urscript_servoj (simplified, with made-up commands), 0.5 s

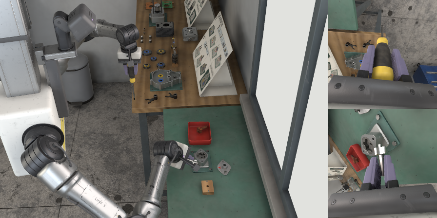R joints 42 31 -56 111 32 -71 -71, 545 -75 75, 56 34 -75, -52 -57 -64, 11. L joints 91 66 -73 127 101 -103 136, 391 301 290, 0 0 -100, -96 27 0, 29. Torso joints 360. Base. Camera 249 -1225 1280, 14 77 -62, 98 -21 -4
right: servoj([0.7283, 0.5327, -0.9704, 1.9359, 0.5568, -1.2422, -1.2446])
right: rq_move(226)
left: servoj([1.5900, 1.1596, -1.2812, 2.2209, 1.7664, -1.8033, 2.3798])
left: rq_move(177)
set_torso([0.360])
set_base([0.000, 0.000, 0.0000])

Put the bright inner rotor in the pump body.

right: servoj([0.7135, 0.4745, -0.8394, 1.8185, 0.7833, -1.2030, -1.1177])
right: rq_move(255)
left: rq_move(255)
set_base([0.000, 0.000, -0.0001])
